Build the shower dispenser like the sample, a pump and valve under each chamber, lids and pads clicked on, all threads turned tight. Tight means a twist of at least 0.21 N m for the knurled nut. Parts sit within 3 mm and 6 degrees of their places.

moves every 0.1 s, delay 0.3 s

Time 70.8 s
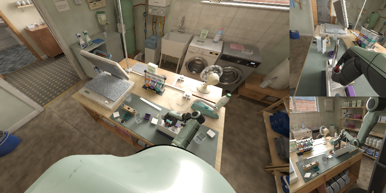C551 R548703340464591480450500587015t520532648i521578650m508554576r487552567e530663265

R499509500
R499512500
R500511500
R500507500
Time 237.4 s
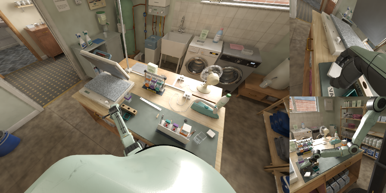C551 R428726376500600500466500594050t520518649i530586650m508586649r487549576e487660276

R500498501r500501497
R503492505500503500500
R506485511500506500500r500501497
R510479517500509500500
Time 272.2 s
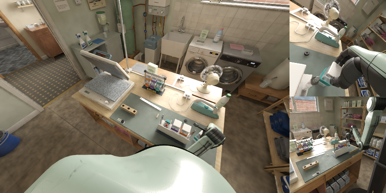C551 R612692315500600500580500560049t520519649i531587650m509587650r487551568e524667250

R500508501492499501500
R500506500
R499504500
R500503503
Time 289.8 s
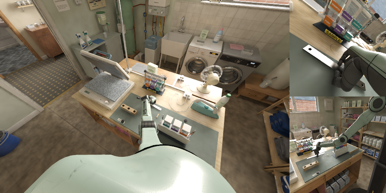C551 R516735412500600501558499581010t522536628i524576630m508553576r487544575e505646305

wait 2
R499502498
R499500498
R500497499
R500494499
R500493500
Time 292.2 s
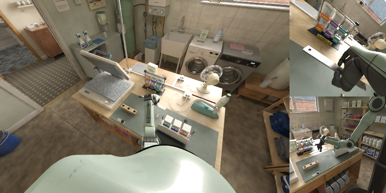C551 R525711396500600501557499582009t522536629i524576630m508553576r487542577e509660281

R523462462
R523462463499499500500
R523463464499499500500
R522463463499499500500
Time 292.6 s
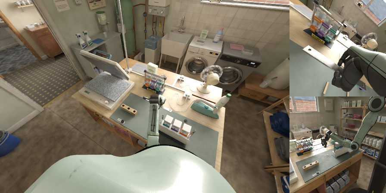C551 R534695380500600501555499584009t522536629i524576630m508553576r487542577e512664269

R523463462499499500500
R524466461499498500500
R526476458
R527487455498499500500
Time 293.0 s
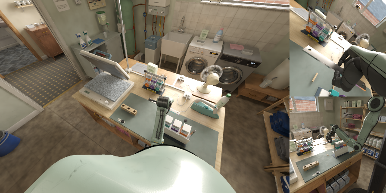C551 R544679364500600501553499585009t522536629i524576630m508553576r487542577e514666263

R526493457498499500500
R524496461499499500500
R520499468499499500500
R515502476499499500500
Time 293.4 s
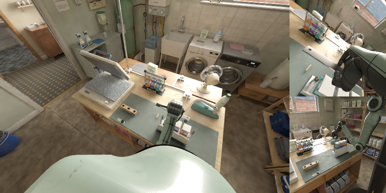C551 R555669345500600501551499586009t522536629i524576630m508553576r487542577e515667255

R510506484
R506508491
hold
hold
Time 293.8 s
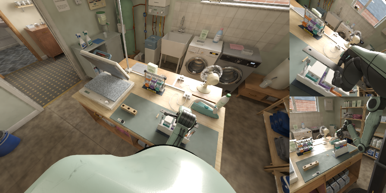C551 R562669333500600501550499587009t522536629i524576630m508553576r487542577e514668250

R500500500
hold
hold
R500505498499500503500
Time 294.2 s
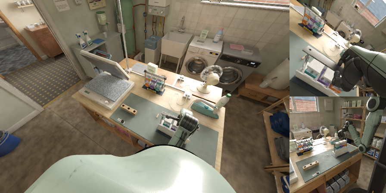C551 R563671331500600500550500587009t522536629i524576630m508553576r487542577e513668248

R500510497499500506500
hold
R500502500
hold
hold
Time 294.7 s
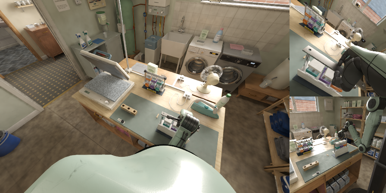C551 R563674330496600499550503587009t522536629i524576630m508553576r487542577e514668248

hold
R500501499499500501500
R501504499499500502500
R501504500
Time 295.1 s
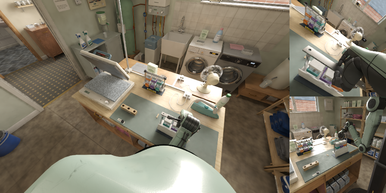C551 R563674330495600499550503587009t522536629i524576630m508553576r487542577e513668248

R500504500500500501500
R500504500
R500504500
R500504500
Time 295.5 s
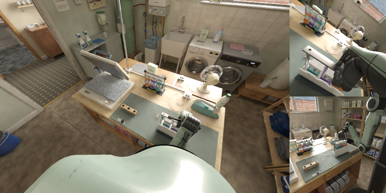C551 R563676330493600498549505587009t522536629i524576630m508553576r487542577e513668248

R499505500
hold
hold
R500505500
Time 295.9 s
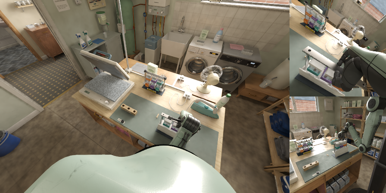C551 R564677330493600499549505587009t522536629i524576630m508553576r487542577e513668247

hold
hold
R499500500
R499496500
R500492500
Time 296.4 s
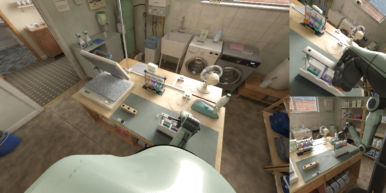C551 R564677330493600499549504587010t522536629i524576630m508553576r487542577e513668248

R500490499
hold
R500497500
hold
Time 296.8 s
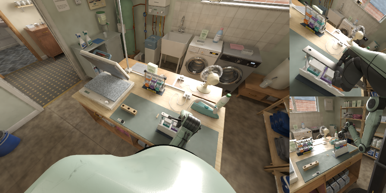C551 R563674330493600498549505587009t522536629i524575630m508553576r487542577e514668248

hold
R500500500
hold
hold
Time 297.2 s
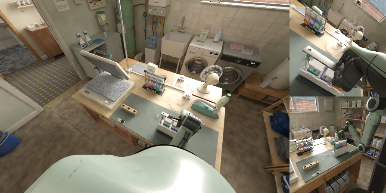C551 R563674330492600498549505587009t522536629i524575630m508553576r487542577e514668249

hold
R500502500
R500504500501500500500
R500505500
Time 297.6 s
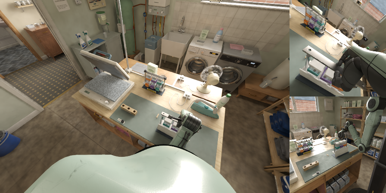C551 R563674330492600498549505587009t522536629i524575630m508553576r487542577e514668249

R500505500
R500504500
R500504500
R500504500
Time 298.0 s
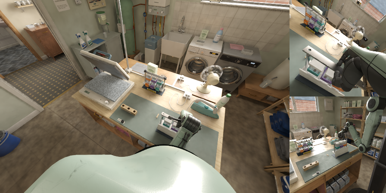C551 R563676330492600499549504587009t522536629i524575630m508553576r487542577e513668248

R500504499
hold
R500505500
hold
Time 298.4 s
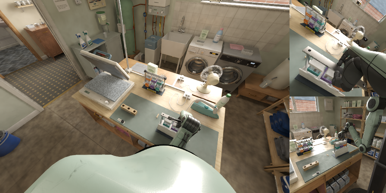C551 R563677330493600500549504587009t522536629i524576630m508553576r487542577e513668247

hold
hold
hold
hold
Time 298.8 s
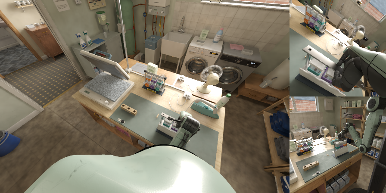C551 R563678330492600499549505587009t522536629i524575630m508553576r487542577e512668246

hold
R501502499
R501504499
R500506499
R500506499
R501504499
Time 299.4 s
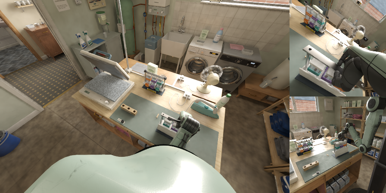C551 R563679330492600499549504587009t523536629i524575630m508553576r487542577e512668246

R501503499
hold
hold
hold
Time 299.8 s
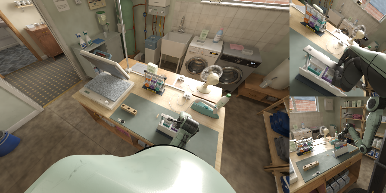C551 R563681330493600499549504587009t523536629i524575630m508553576r487542577e512668245

hold
Rt501516493i502485493r501498503
Rt500505498i501495498r500499501
Rt500499500i501500500r500501499
R501497499i500501500
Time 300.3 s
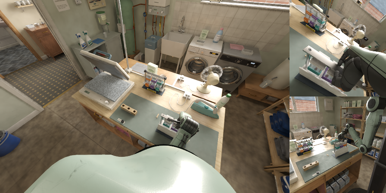C551 R563681330493600499549504587009t523536629i524576630m508553576r487542578e511668245

R500489499t500498500
R499481500t500498500i499502500
R500479501t500495500i499505500m500499505r500502501
R500481501t500492500i499508500m500499508r500504502
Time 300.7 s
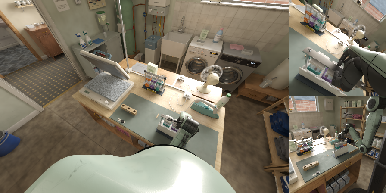C551 R563679330492600499549504587011t522535629i524576631m508553576r487543577e512668246

R500489500m500499509r500504502
R500496500i500504500m500500507r500503501
Rt500499500m500501505r500502501
hold
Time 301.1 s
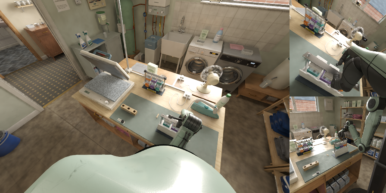C551 R563672330493600499549504587020t522529629i523583631m508552583r487545579e515668249

Ri500501500
Rt515508503i499510503m500500507r500500501
Rt543530500i500536509m498512538r499499518
Rt556553486i505566499m496564560r496531556
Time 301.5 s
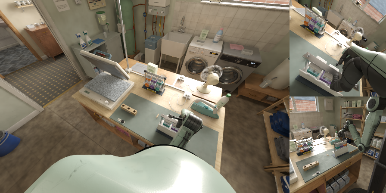C551 R563671330492600499549504587023t522527629i523585631m508553589r487548580e515668250

Rt542568469i509565487m498616533r492592555
Rt506568460i510545477m500614491r492616518
Rt487547470i507515489m501566471r495587483
Rt489520486i504508492m501512490
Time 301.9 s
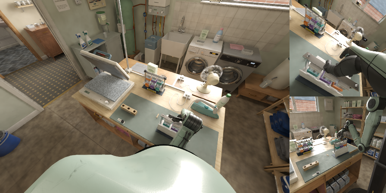C551 R563672330492600499549504587038t583577618i527651633m504617652r483582639e515668250

Rt496501500i498491509m500489508r500511490
Rt497482513i490457529m499449523r501477514
Rt486465517i489417533m500398502r505415517
Rt471452509i494409518m502393458r508386476
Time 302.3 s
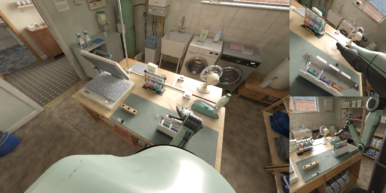C551 R563671330492600499549504587031t574621590i533667621m506674631r478669622e515668250

Rt462452495i500434501m503434441r507415444
Rt473468491m502480459r504468446
Rt485482493i501490497
Rt493497494i501494498r500500491
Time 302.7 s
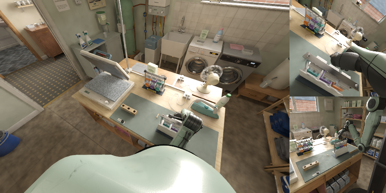C551 R563672330492600499549505587000t544573604i522569652m507555604r486552606e515668250

R500499501t497498498i500494498m500500499
R500494504500495500500t498498499i500497499
R500490507501490501500i500499500
R500492511501485501500i500498500
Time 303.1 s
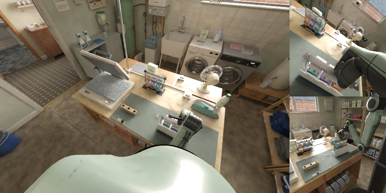C551 R563671330492600499549504587000t529555597i523557649m508552590r486549580e515668250

R499497514501481502500i500501501
R499502518502478502500i500501500
R499507520502475503500i500501500
R499510521501472503500
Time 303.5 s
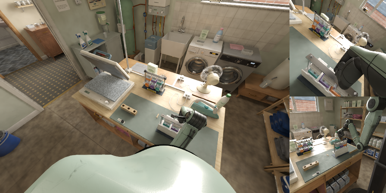C551 R563668335491600499529504596000t528553596i523556648m508552590r486549580e521666256

R499513522501471503500i500502501
R499521523501471504500
R498530522501471504500i500501501
R498533521500473503500
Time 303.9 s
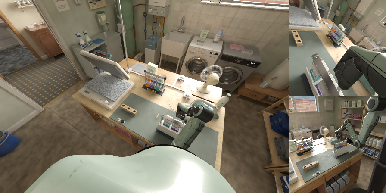C551 R562673344488599496488503599000t528552597i524557649m508552590r486549580e529663264

R498534520500474503500
R498532518500476503500
R499529517500479502500
R499527515500482501500
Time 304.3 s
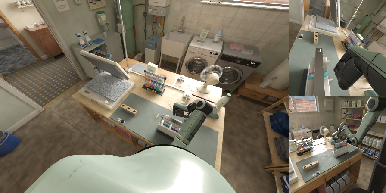C551 R561687353486598490448501585000t528553596i524558649m508552590r486549580e537658274

R499526512500484501500
R496520504500489501500
R492512492500495500500
R489508482
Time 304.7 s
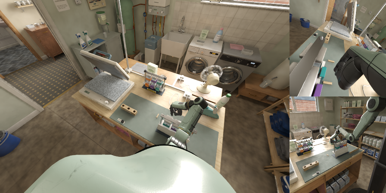C551 R561699359486598485425500566000t528553596i524558649m508552590r486549580e542652284

R488506479
R490505481
R493505487
R496504493
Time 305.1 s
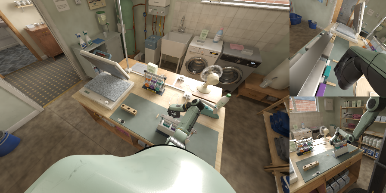C551 R557704354487598484422500563000t528553596i524558649m508552590r486549580e538655280

R498501497
hold
hold
R500500500
